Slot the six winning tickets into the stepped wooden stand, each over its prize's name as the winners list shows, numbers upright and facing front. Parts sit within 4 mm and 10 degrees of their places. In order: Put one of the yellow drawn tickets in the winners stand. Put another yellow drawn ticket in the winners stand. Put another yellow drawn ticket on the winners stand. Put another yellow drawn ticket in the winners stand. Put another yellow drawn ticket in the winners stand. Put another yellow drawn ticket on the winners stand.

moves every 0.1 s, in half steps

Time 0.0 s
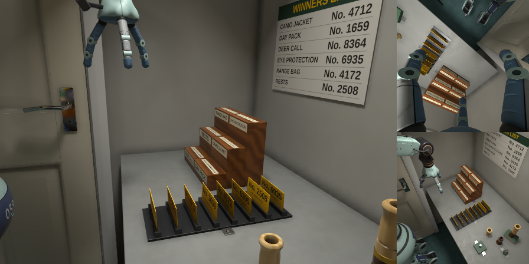C514 R452498415500600499456501590142t500418647i571541647m429541647e376410380

hold
B505498495
B516492484
B530484470
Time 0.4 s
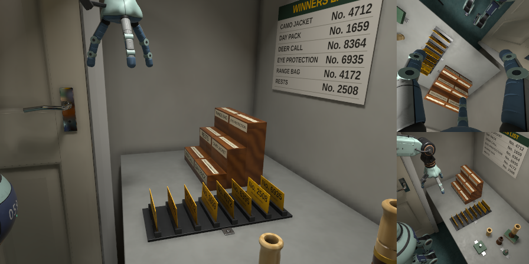C514 R454497413501600499458501591142t500418647i571541647m429541647e380410380

B540478459
B543477456
B538480462
B527485472
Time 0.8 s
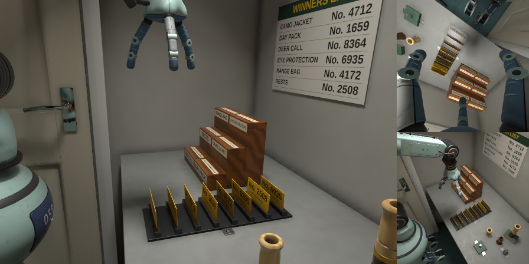C514 R482498400500600499471501596142t500418647i571541647m429541647e400410378

B512493487
hold
hold
hold
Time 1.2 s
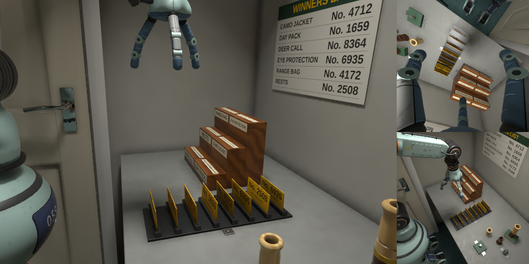C514 R482498399500600499472501596142t500418647i571541647m429541647e403410377

hold
hold
hold
hold
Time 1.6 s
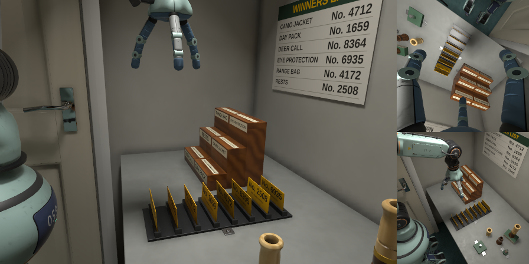C514 R483498399500600499472501596142t500418647i571541647m429541647e403410377

R497512494500506500500t500511500i491495500m509495500
R496526484502514500500t500512500i490494500m510494500
R493542477504522500500t500511500i491495500m509495500
R488554471504530500500t500507499i491495499m509495499
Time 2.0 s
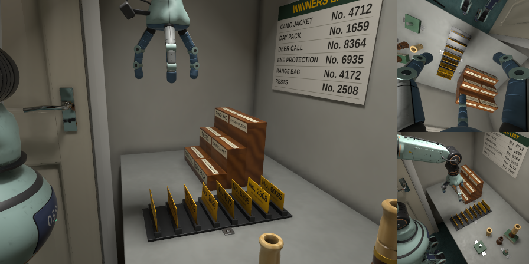C514 R482503396500600501481499598125t500430647i561535647m439535647e403410377

R488560467504534500500t500506500i491495500m509495500
R488562465504534500500t500505500i491495500m509495500
R488562465504534498500t500506500i490494500m510494500
R488562467504534498500t500507500i490494500m510494500
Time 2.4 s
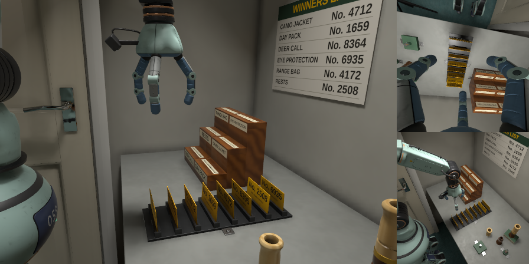C514 R479518388502600505511495599100t500438647i549528647m451528647e404411378

R488564465504534500500t500508500i490494500m510494500
R488564465504534500500t500508500i496498500m504498500
R488562465502534500500t500508500i496498500m504498500
R488560467502532500500t500508500i497498500m504498500
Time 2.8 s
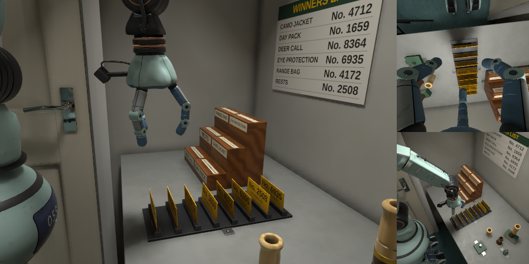C514 R476533381503600507536492593083t500448647i542524647m458524647e409411378

R488560469504532498500t500508500i497498500
R488554471504528498500t500501500i493496499m506496499
R491540477502522500500t500503500i499499500m501499500
R494528485500516500500t500504499i496498499m504498499
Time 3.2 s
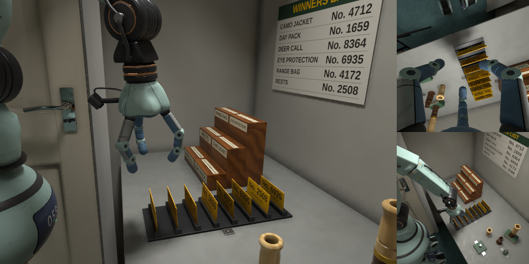C514 R474543375506599509553490584073t500453647i537521647m463521647e417413377

R497514492t500503500i502501500m498501500
R500504498500502500500
R500500500t500499500
hold
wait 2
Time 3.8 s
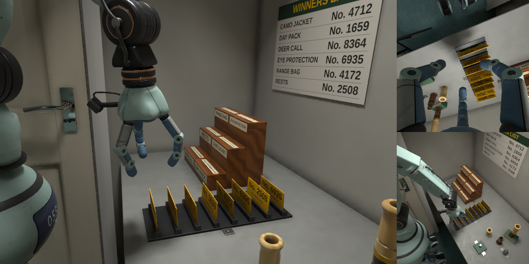C514 R474544374506599509555490583073t500455646i539522646m461522646e418413377

R501512508500512502500t500512500i490494500m510494500
R502524518498524502500
R501532522497530504500t500512500i490494500m510494500
R501532522497534504500t500512500i490494500m510494500
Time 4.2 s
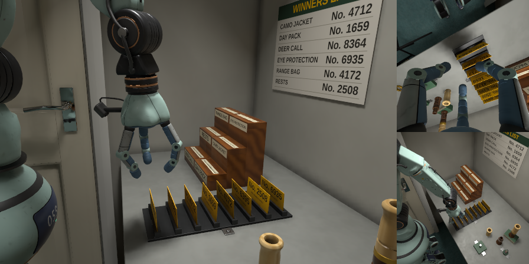C514 R474548377505600507564491576055t500465647i531518647m469518647e423414377

R501534524499536504500t500512500i490494500m510494500
R501534524499536504500t500511500i490494500m510494500
R501536522497536504500t500502499i496498499m504498499
R502536520497534504500t500506498i492496497m508496497
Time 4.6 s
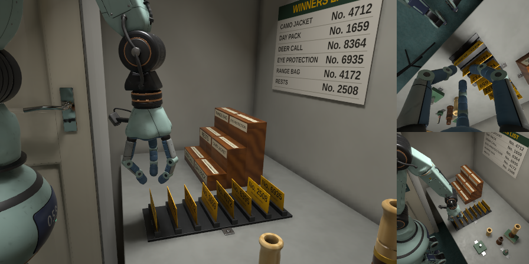C514 R474556382503600503585496553028t500479646i520511647m480511647e431417380

R502538518499536504500t500501500i498499500m502499500
R502538516499534504500t500505499i495497498m505497498
R502540514498524502500t500506498i493496497m507496497
R500542512498516500500t500499500i500500501m500500501
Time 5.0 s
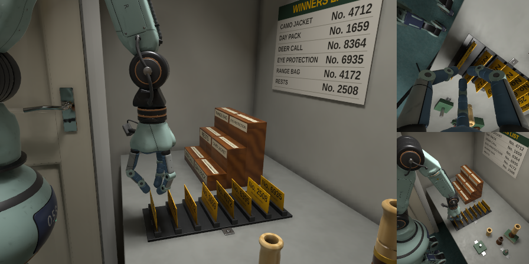C514 R474565386500600500595500532017t500483645i514508644m486508644e441422382

R499540506t500501500i498499500m502499500
R500534500500502500500t500498502i503502502m497502502
R500528500t500503500i497498499m503499499
R498522500t500498502i503502502m497502502
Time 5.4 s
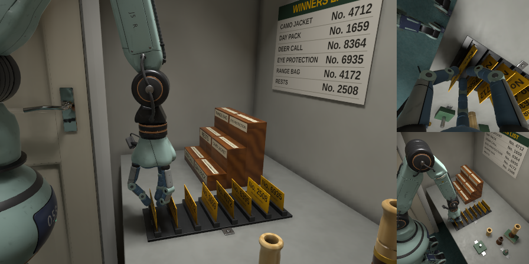C514 R474573387500600500596500528017t500483646i514508645m486508645e449427384

R498514500t500498501
hold
hold
hold
R500502498t500505500i495497500m504497500
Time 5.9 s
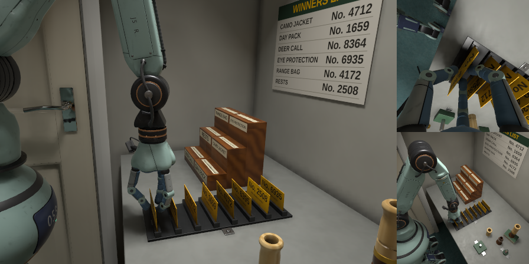C514 R474575387500600500596500528022t500481647i516510647m484510647e450429384

R498506496
Rt500505500m505497500
R500498500t500505500i495497500m505497500
R500484500t500505500i495497500m505497500
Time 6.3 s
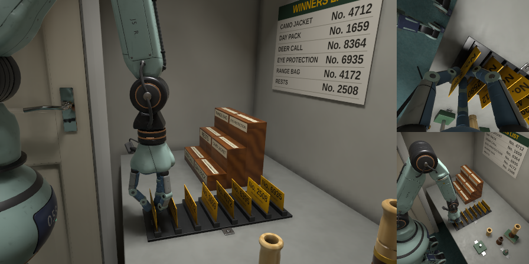C514 R474575386500600500596500528010t500487647i511507647m488507647e451429384

R500468500t500505500i495497500m505497500
R500450504t500506500i495497500m505497500
R502438514500502500500t500502499i498498499m502499499
R504436536t500505497i494496496m506496496
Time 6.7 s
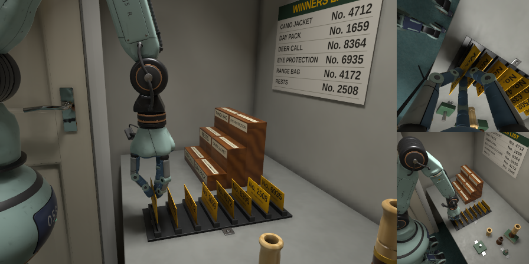C514 R474567387500600500596500528003t500491648i508505648m492505648e441422383

R509446559500500498500t500508495i490493493m510494493
R516464581t500510495i490493493m510493493
R518482596500500498500t500509495
R519492604500500496500t500510495i490493494
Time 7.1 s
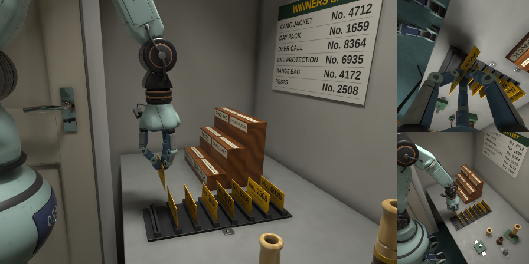C514 R477556404502600499596498528000t500491647i506504646m494504646e434420388

R519494606m509493494
R519494604502500498500
R521492606501498496500
R521492604t500509495i489493493m511493493
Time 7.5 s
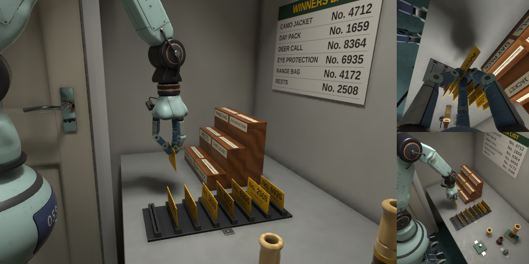C514 R482555428505600498596495528000t500492647i506504646m494504646e436423398

R519494602502500498500
R519494602501500496500
R521494602
R521494602502500498500
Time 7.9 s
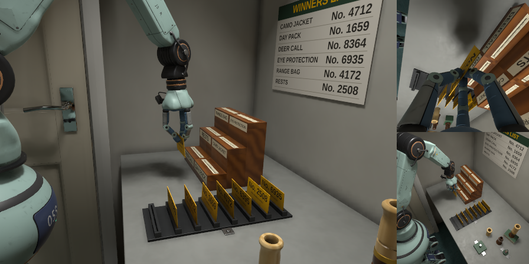C514 R486553450507600498596493528000t500492647i506504646m494504646e439428409

R521494602501500496500
R524502598
R529514587
R537528568
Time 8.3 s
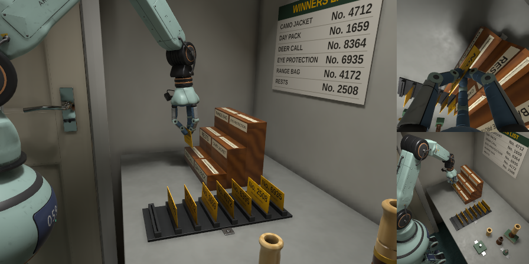C514 R491553469509600498596492528000t500492647i506504646m494504646e443437421

R538538544
R529534525
R519524510
R510514503
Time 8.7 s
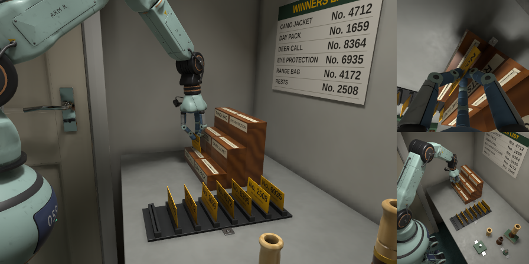C514 R497560478509600498596492528000t500492647i506504646m494504646e448446427

hold
hold
hold
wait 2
R500502502500500502500
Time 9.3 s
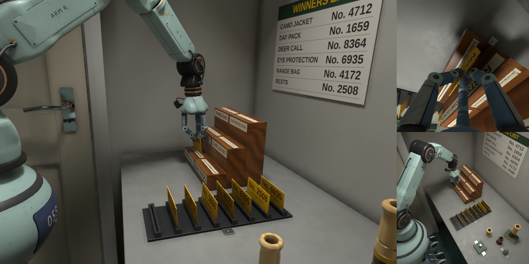C514 R498561479509600499596491528000t500492647i506504646m494504646e448446427

R500504502502498502500
R500506502502498502500
R500506500
R500508500
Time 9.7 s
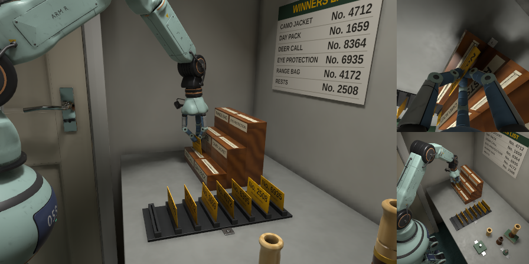C514 R498562479508600500595492529000t500492647i506504646m494504646e449447427

R500510502
R499508504
R499506504
R500506502504500498500
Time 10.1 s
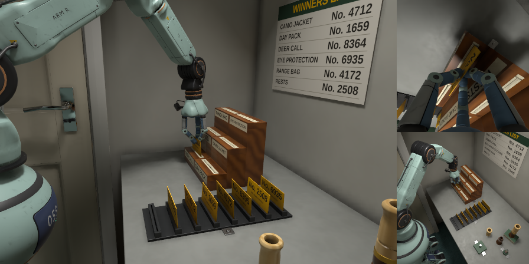C514 R498564480508600500595492529000t500492647i506504646m494504646e449448428

R500508498505500495500
R502510498505500493500
R502510498505500493500
R502510498505500495500
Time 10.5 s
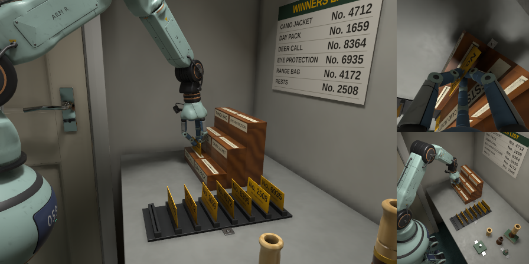C514 R498566479512599504595487529000t500492646i506504646m494504646e449447427

R502508498504500498500
R502506498
R502504500502500500500
R500502500
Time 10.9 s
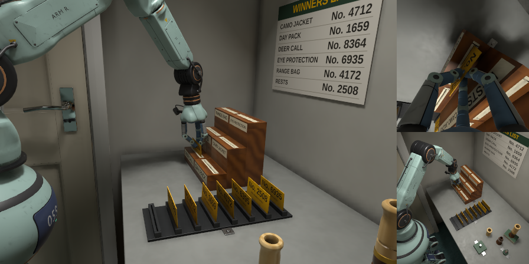C514 R499568479513599506595486528000t500492646i506504646m494504646e449447427

hold
hold
hold
Rt500504498i495496497m505496497
R500498500t500499500i499500500m501500500
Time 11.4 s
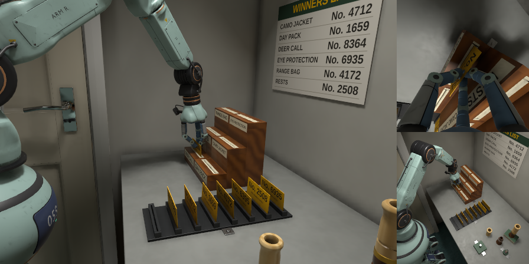C514 R499568479513599506595486528000t500491647i506504646m494504646e449447427

R500496500t500498500i502501500m498501500
R500492500t500496500i504502500m496502500
R498482500t500491500i509505500m492505500
R498466498t500491500i509504500m492504500
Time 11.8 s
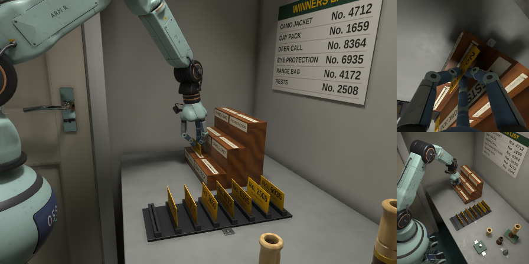C514 R499566479513599506595486528006t500488647i508506647m491506646e448446426

R499448492t500495500
R500436484
R508440465
R515452442498500502500
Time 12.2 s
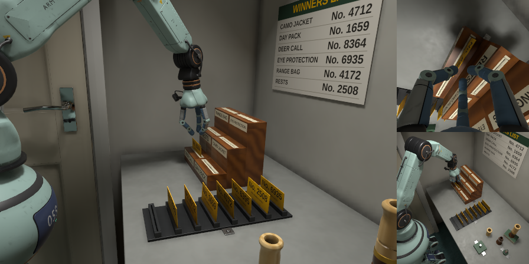C514 R499553475513599506595485528022t500481647i516509647m484509646e445438420

R524472418
R528490404498500502500
R529498398496500502500
R531500393496502502500
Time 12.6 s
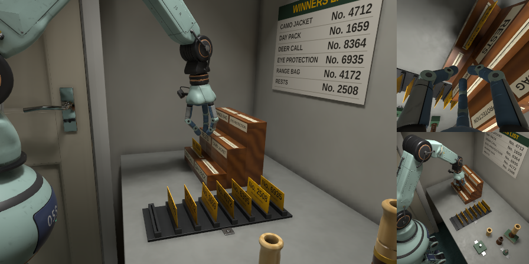C514 R505549455512599505595487529022t500481647i516509647m484509646e446433409

R531500397498502502500
R531502397498500502500
R535504395496500502500
R538508401
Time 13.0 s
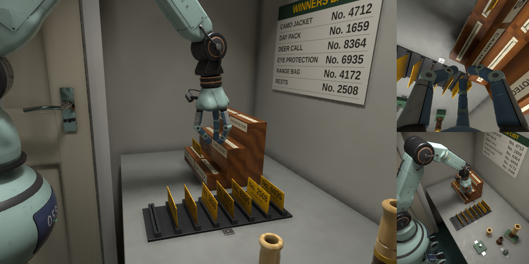C514 R511550435510599504595489528022t500481647i516509647m484509646e448430399

R546516401496500502500
R551524407
R558534420498502502500
R564542433498502502500
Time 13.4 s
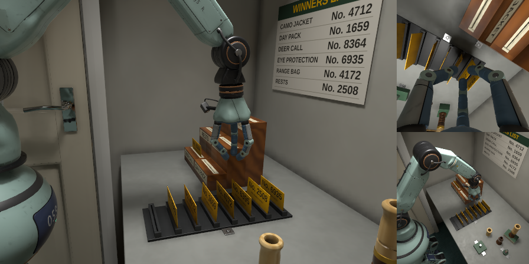C514 R523555411507600503596492528022t500481647i516509647m484509646e457435392

R559548456
R553552475
R545550490
R536546497
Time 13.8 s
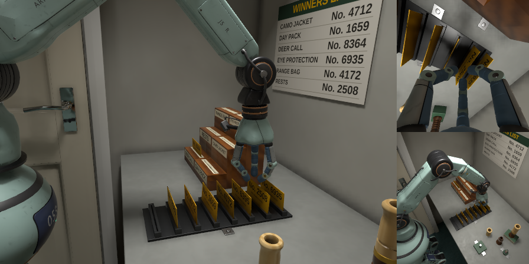C514 R535566405506600502596493528022t500481647i516509647m484509646e467446391

R518540500
R502534500
R496528500
R496522499
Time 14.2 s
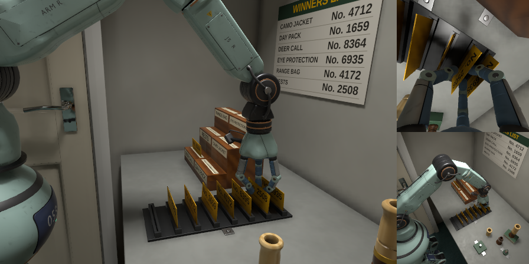C514 R537574405507600502596493528022t500481647i516509647m484509646e471452391

R498512498
R498506500
hold
hold
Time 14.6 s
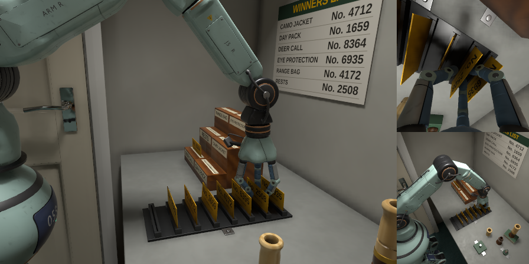C514 R537576405507600502596493528022t500481647i516509647m484509646e472452391

hold
hold
R500496500t500506500i495497500m504498500
R498492500
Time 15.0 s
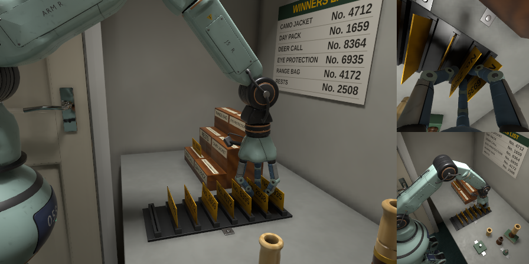C514 R537575405507600502596492528017t500484647i515508647m485509647e472452391

Rt500506500m504497500
R500494500t500506500i495497500m504497500
R500482500t500506500i495497500m504497500
R500466500t500506500i495497500m504498500
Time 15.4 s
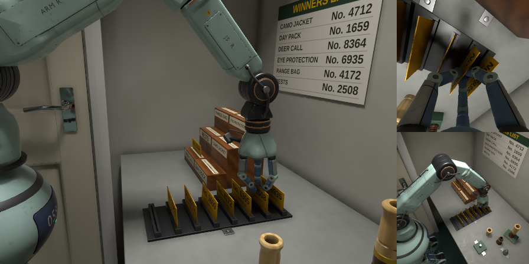C514 R537572405507600502596492528006t500490647i509506647m490506647e471451391

R498448500t500501500m505497500
R498434500498500500500t500500499i499499499m505497500
R497424504m506496499
R495420509t500507497i495497497m503498497
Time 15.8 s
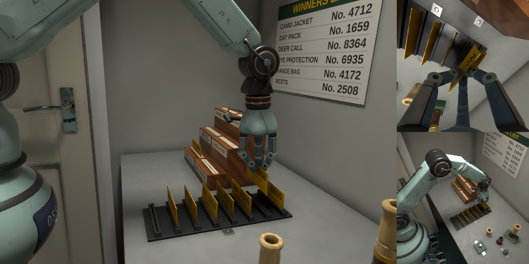C514 R536557405507600501596492528003t500489647i508505647m494504648e465443390

R492418517t500511496i491494495m506496495
R489420528t500513494i487492493m508494493
R485434542498500500500m509493493
R483458555t500510495
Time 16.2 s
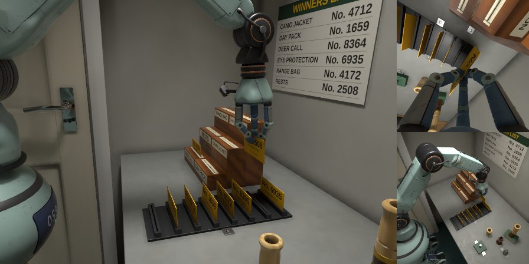C514 R533541413508600500596493528000t500493647i506505647m494505646e457435392

R477476575i490491494
R473488592
R470494600498500498500
R469496605
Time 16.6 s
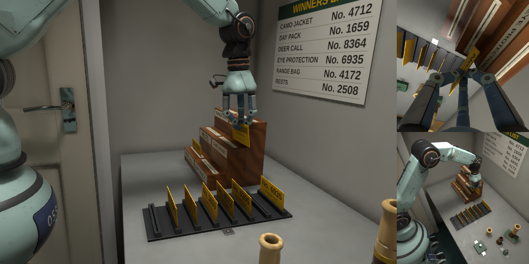C514 R527538433509600499596492528000t500492647i506505647m494505646e453435399

R467498609
R469498607
R469496607500500500500
R469498609i491491493m508492494
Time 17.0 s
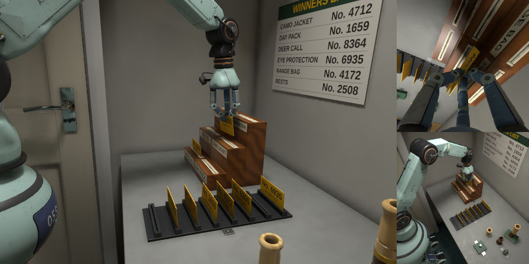C514 R520537457509600498596492528000t500492647i506505647m494505646e452438410

R469498607500498498500
R469500603
R473506590500500500500
R479514575
